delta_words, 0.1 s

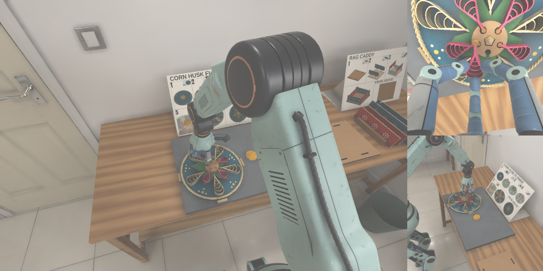R -3 659 454, 1 100 0, -53 1 -85, 20, tips 0 -18 147, 15 9 146, -16 9 146. Base. Camera 755, 0 76 65, 100 0 0

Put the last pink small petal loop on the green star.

R left 21 down 10 near 18 cw 2 close 15t500508497i490494495m510495495 B500500500
